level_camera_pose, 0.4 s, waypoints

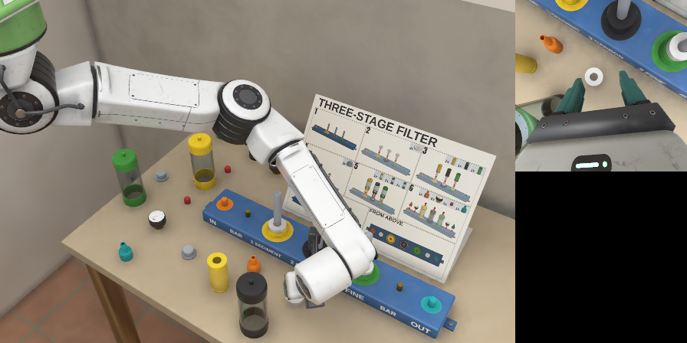R 70 943 670, -6 86 51, 99 -1 13, 64. Base. Camera 1002, -2 68 74, 100 3 0
R517736417494586551599499513064 B500500500

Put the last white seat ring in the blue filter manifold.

R512737422491586550598500518064
